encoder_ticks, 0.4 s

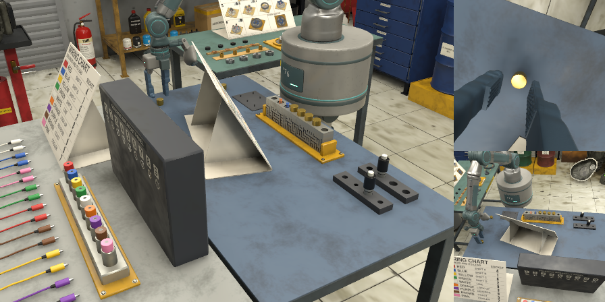R joints 14 54 89 0 37 -105, 620 -149 47, -1 1 -100, -100 -1 1, 40. Torso joints 305. Base. Camera 1175 1394 726, -40 -77 -50, -88 47 -2
2210,2667,3062,2052,2468,855,40,305,0,0,2048

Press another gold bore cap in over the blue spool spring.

2208,2697,3049,2046,2449,862,40,305,0,0,2048
